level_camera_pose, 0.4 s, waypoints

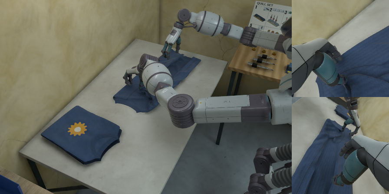R 163 1064 1647, 0 100 0, -71 0 -70, 75, tips 21 10 153, 30 106 155, 6 105 155. L -76 1136 1414, 0 100 0, 82 0 -58, 54, tips 21 -21 153, 30 -95 155, 6 -95 155. Base. Camera 1989, -1 66 75, 100 1 0
R541766662500600500429500430075t500500500i500500500m500500500 L481784604500600500582500442054t500500500i500500500m500500500 B500500500

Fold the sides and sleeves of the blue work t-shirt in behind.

Ri501499500m499501500 L480778604500600500577500436087t500519500i500482500m500482500
